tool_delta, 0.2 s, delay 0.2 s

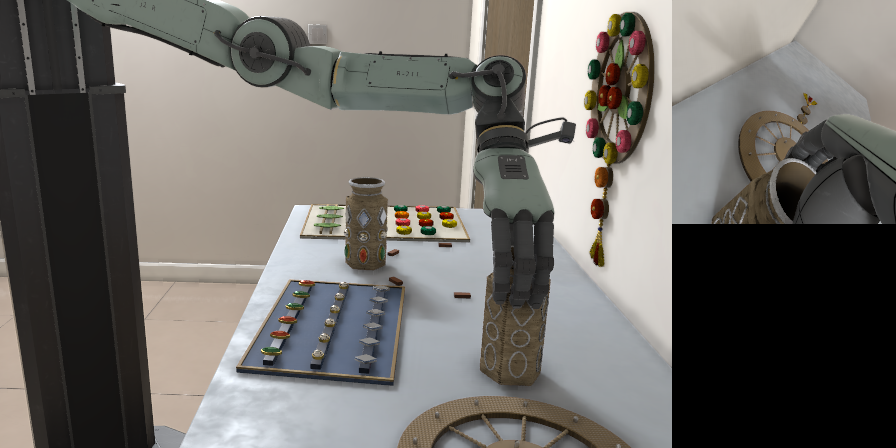R 237 296 754, 0 100 0, -4 0 -100, 87, tips 20 3 149, 27 109 150, 5 109 150, -16 109 146. Camera 431, 0 29 96, 100 -1 0

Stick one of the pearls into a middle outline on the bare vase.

R500500470500500500513t500493500i500506500m500507500r500507500
